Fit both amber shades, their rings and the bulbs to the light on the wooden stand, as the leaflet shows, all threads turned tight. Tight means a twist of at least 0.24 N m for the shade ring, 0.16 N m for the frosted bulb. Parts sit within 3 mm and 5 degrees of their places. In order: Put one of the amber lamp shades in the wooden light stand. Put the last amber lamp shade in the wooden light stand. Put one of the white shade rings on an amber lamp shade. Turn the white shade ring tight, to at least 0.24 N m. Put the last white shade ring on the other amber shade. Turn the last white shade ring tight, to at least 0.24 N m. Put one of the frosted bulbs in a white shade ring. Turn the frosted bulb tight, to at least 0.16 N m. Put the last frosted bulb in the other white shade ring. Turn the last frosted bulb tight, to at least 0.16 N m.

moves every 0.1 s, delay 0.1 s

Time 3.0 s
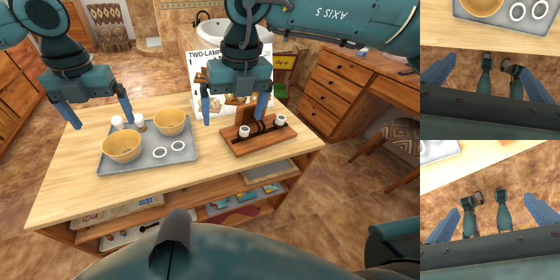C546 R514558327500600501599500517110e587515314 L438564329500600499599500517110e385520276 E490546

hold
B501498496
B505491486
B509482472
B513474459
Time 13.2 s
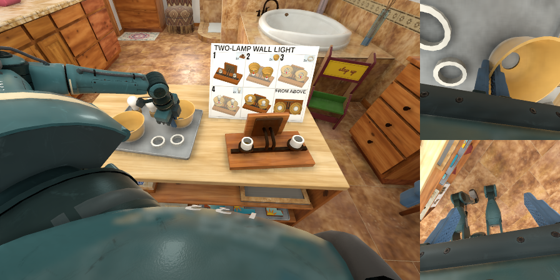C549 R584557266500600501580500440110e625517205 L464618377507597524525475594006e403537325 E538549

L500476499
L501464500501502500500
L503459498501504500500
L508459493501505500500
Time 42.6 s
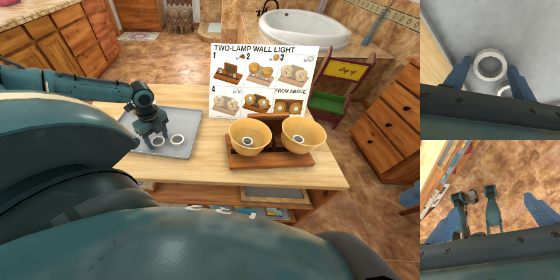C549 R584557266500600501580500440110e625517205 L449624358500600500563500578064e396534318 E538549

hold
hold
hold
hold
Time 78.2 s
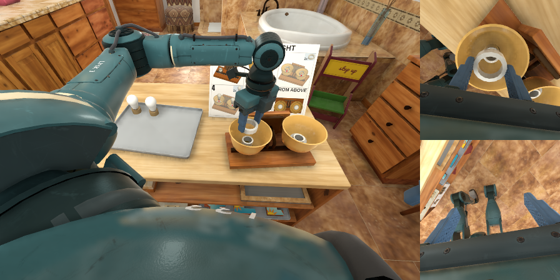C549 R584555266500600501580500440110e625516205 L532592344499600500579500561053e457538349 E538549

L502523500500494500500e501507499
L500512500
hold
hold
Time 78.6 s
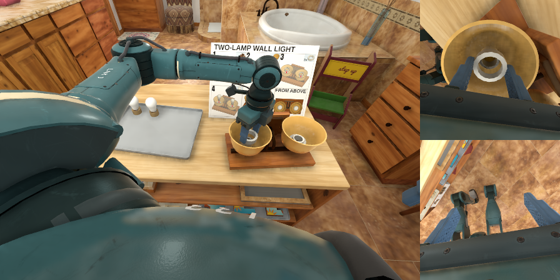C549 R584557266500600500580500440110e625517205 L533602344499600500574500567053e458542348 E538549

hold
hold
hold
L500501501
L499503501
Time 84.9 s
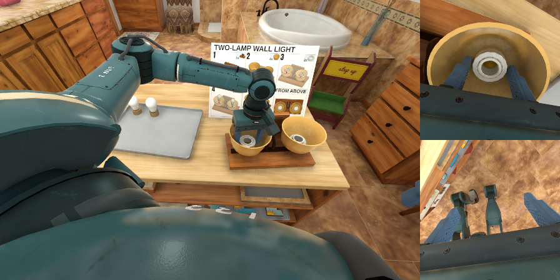C549 R584557266500600501580500440110e625517205 L532608345500600500406500467062e458540349 E538549

L500500500500443500500
L500500500500443499500e500499500
L500500500499443499500
L500499500499443499500
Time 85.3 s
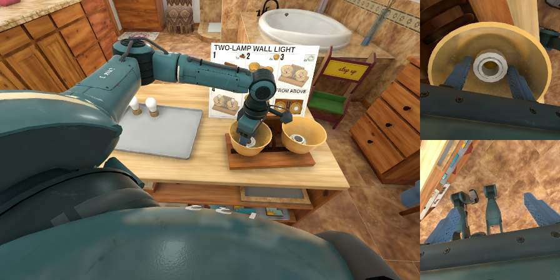C549 R584557266500600501580500440110e625517205 L532608345500600501460501408062e458540349 E538549

L500500500499443500500
L500500500500443500500
L500500500500443500500e500501500
L500501499500443499500
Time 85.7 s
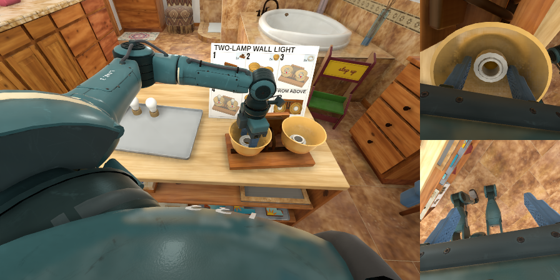C549 R584557266500600500580500440110e625517205 L532608344500600500539500408062e458542348 E538549

L500500500500443499500
L500500500499443499500
L500499501500443499500e499500500
L500500500500443500500
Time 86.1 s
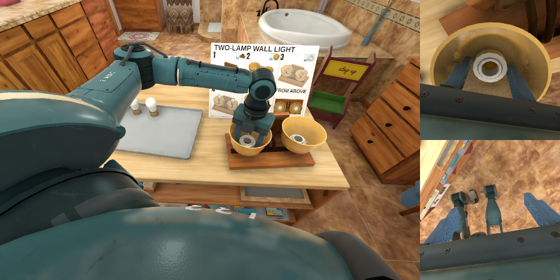C549 R584557266500600501580500440110e625517205 L532608345500600501597500476062e457543348 E538549

L500500500500443500500
L500501500499444499500
L500501500499443499500e499502500
L500500500500443499500
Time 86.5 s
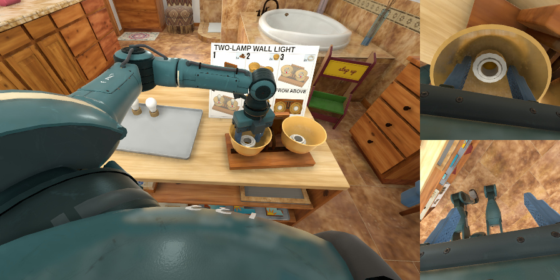C549 R584556266500600501580500440110e625517205 L532608345500600500589500545062e457544348 E538549

L500499500500443499500
L500500500500447499500
L500500500500466500500
L500500500500486500500
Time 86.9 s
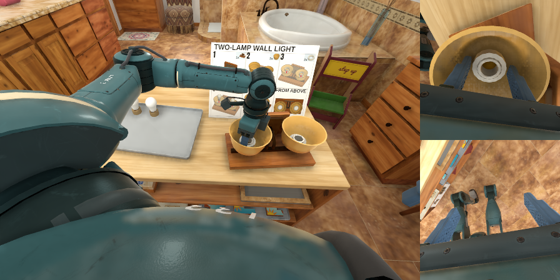C549 R584556266500600501580500440110e625516205 L532608344500600500540499592062e457546348 E538549

hold
hold
L500500500500502500487
L500500500500506500500
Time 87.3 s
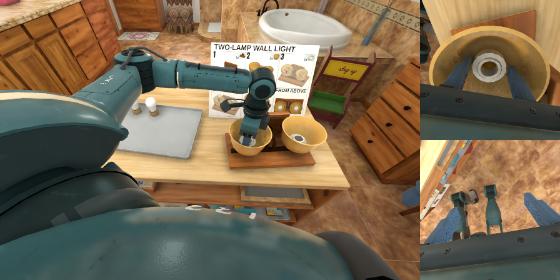C549 R584556266500600501580500440110e625516205 L532608345500600501538499592060e457546348 E538549

L500500500500525501500
L500500500500544501500e501493501
L500500500500555501500
L500500500500557500495
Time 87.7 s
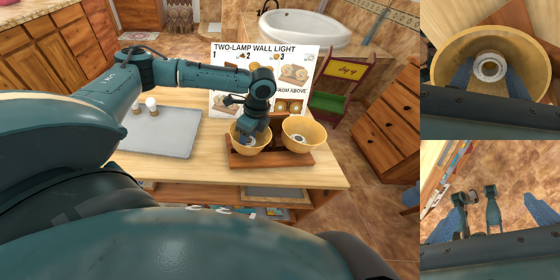C549 R584556266500600501580500440110e625516205 L532608344500600500585500552053e457544348 E538549

L500500500500557500500
L500500500501557501500e501497500
L500500500501557501500
L500500500501557501500
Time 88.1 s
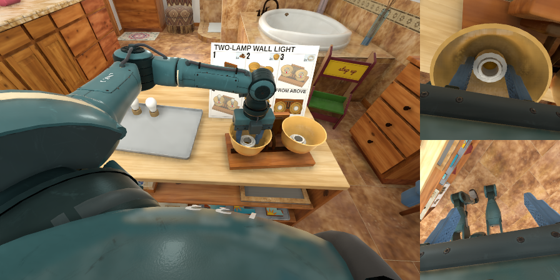C549 R584557266500600501580500440110e625517205 L532609344501600501599499483053e457544348 E538549

L500500500500557501500e501494501
L500500500501557501500
L500500500501558501500
L500500500501558502500
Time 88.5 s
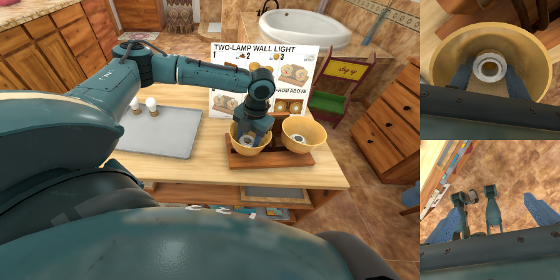C549 R584556266500600501580500440110e625516205 L532608344501600500555499416053e457542348 E538549

L499500500502557502500e504497500
L499500500502557501500
L500500500501557500500
L500500501501557500500e500494501
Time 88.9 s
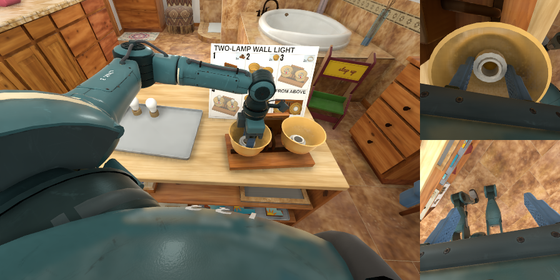C549 R584557266500600501580500440110e625517205 L532609344500600499477499403053e458542348 E538549

L500500501502558500500
L500501501502557500500
L500500501501557500500
L500501501501557500500e500497500
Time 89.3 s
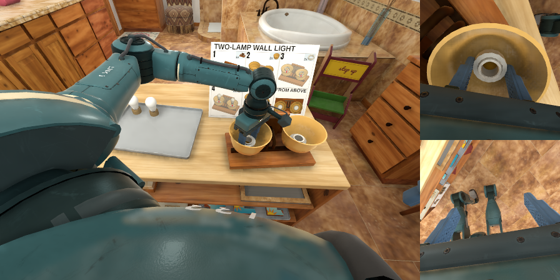C549 R584556266500600501580500440110e625516205 L532608344500600499408500460053e458540349 E538549

L500501501501557500500
L500501501501557500500
L500501501501557500500
L500501501501557500500e500497500
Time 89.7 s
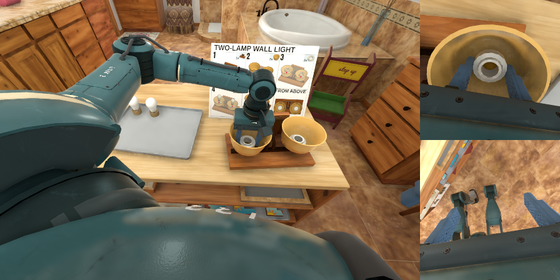C549 R584557266500600501580500440110e625517205 L532609344500600500405500530053e458540349 E538549

L500501501501557500500
L500501501501558500500
L500501501501557500500e502498500
L500501501501553501510
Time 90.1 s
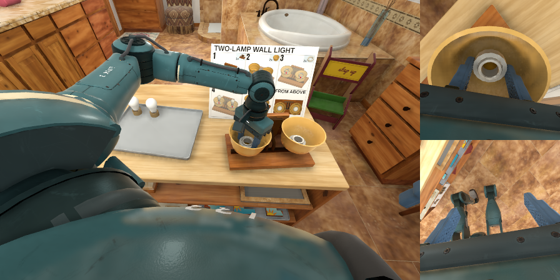C549 R584558266500600501580500440110e625517205 L532610344500600500465501594053e458539349 E538549

L500500501501533501509
L500500500501508500500
L500500499500478499500
L500500500500456499500e501501500
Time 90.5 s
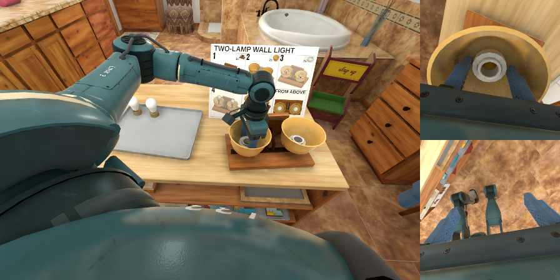C549 R584558266500600501580500440110e625517205 L532610344500600500472500596062e458539349 E538549

L500500500500445500500
L501500500500444500500
L500500500500443500500e500501500
L500500500500443499500
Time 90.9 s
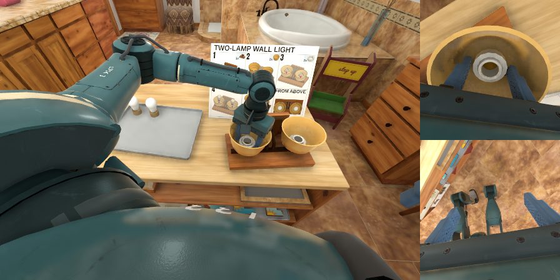C549 R584557266500600501580500440110e625517205 L532609344500600500412500547062e458540349 E538549

L500500500500443499500
L500500500499443499500e499501500
L500500500499443500500
L500500500500443500500
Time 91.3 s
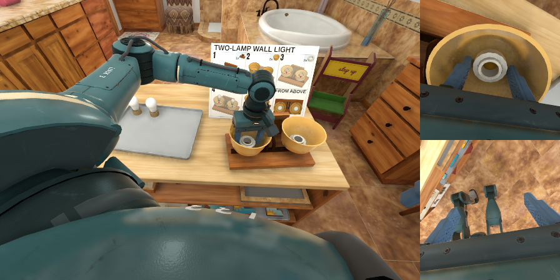C549 R584557266500600501580500440110e625517205 L532609344500600500405500468062e458540349 E538549

L500500500500443500500
L500500500500443499500e499501500
L500500500499443499500
L500500500499443499500
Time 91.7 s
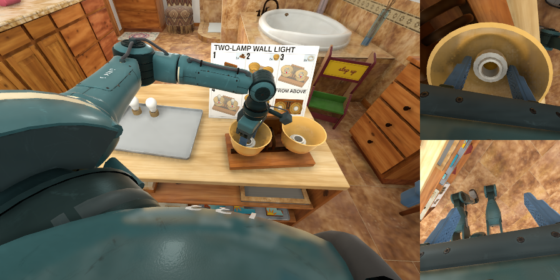C549 R584557266500600501580500440110e625517205 L532609344500600501459501409062e458541348 E538549

L500500500499443500500
L500500500500443500500e499500500
L500500500500443500500
L500500500500443499500
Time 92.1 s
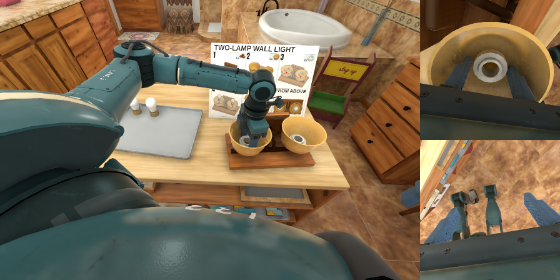C549 R584557266500600501580500440110e625517205 L532609345500600500548500412062e458542348 E538549

L500501500500443499500
L500500500500443499500e499500500
L500500500499443499500
L500500500499444499500
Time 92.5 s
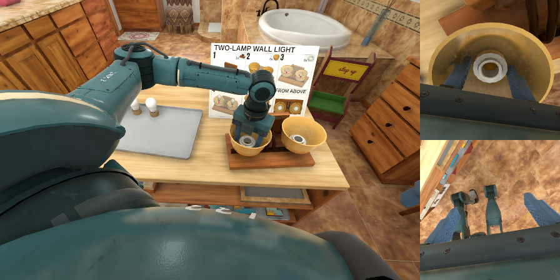C549 R584557266500600501580500440110e625517205 L532609344500600500597500474062e458543348 E538549

L500500500499443500500
L500500500500443500500
L500500500500443499500e499501500
L500500500500443499500
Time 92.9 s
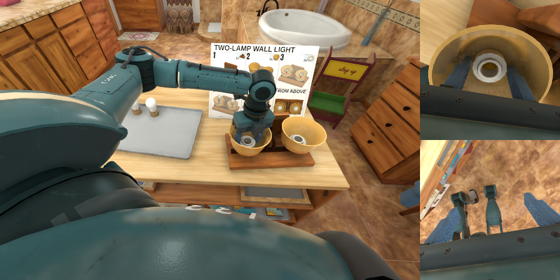C549 R584557266500600501580500440110e625517205 L532609344500600500590500544062e457545348 E538549

L500500500500443499500
L500500500499447500500
L500500500500466500500
L500500500500487500500
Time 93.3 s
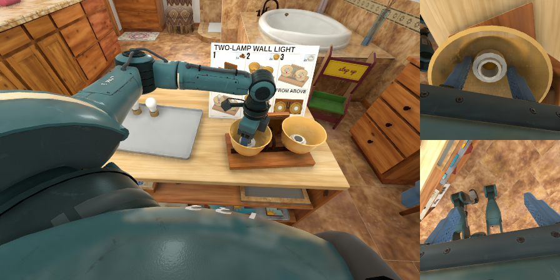C549 R584557266500600501580500440110e625517205 L532609345500600500541500591062e457546348 E538549

hold
hold
L500500500500501500488
L500500500500505500500
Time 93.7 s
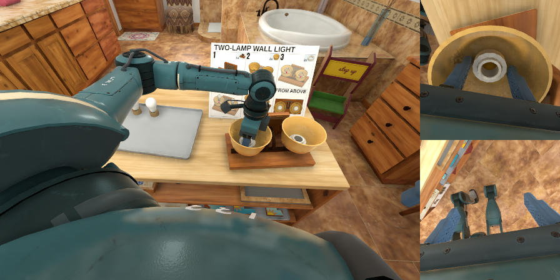C549 R584557266500600501580500440110e625517205 L532609344500600500540500592059e457547348 E538549

L500500500500524500500e500494501
L500500501500544500500
L500500501501555500500
L500500501501557500496
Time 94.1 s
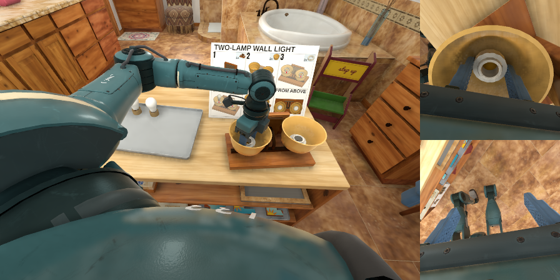C549 R584556266500600501580500440110e625517205 L532609344500600500580500560053e457545348 E538549

L500500501501557501500
L500500500501557501500e500493501
L500500500501557501500
L500500500501557501500
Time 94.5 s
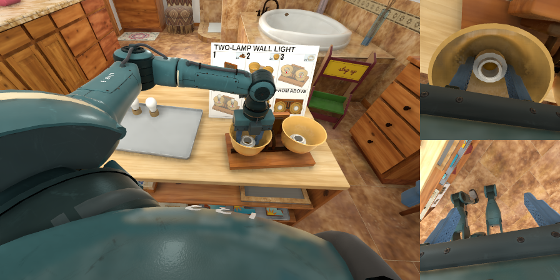C549 R584556266500600501580500440110e625516205 L532609344501600500596499473053e457543348 E538549

L500500500501557501500
L500500500501557501500
L500500501501557502500e504496500
L500500501501557502500
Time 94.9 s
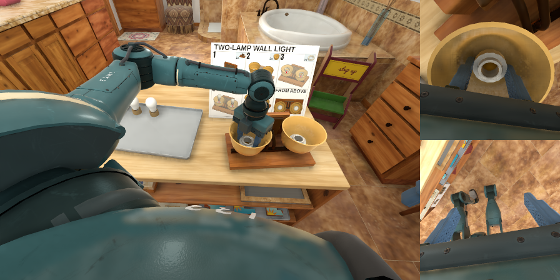C549 R584557266500600501580500440110e625517205 L532610344500600499546499411053e457544348 E538549

L500500501502557501500
L500500501502557500500e500494501
L500500501502557500500
L500500501502557500500
